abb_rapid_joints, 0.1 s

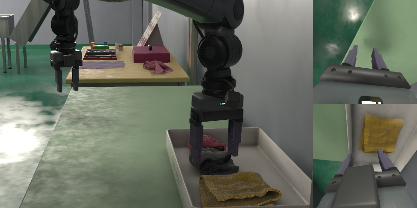R joints 98 60 -113 90 -74 5 33, 488 -426 924, -1 2 -100, 100 -6 -1, 75. L joints 110 63 -127 122 -69 -3 56, 382 333 921, 1 0 -100, 100 1 1, 44. Torso joints 428. Base. Camera -24 -1246 1260, 41 88 -24, 91 -42 0
T_ROB_R: MoveAbsJ [98.4,60.2,-113.3,89.9,-74.1,5.4,32.9], vmax, fine, tool0;
T_ROB_R: g_MoveTo 74.5;
T_ROB_L: MoveAbsJ [109.6,63.2,-127.1,121.9,-68.8,-2.9,56.1], vmax, fine, tool0;
T_ROB_L: g_MoveTo 43.6;
Set_torso [427.6];
Set_base [0.0,0.0,0.0];

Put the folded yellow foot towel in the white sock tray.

T_ROB_R: MoveAbsJ [96.8,60.3,-113.0,87.1,-73.0,6.5,48.2], vmax, fine, tool0;
T_ROB_R: g_MoveTo 60.2;
T_ROB_L: MoveAbsJ [109.3,63.1,-127.2,121.8,-68.5,-3.1,56.0], vmax, fine, tool0;
Set_torso [429.8];
Set_base [0.0,0.2,0.0];
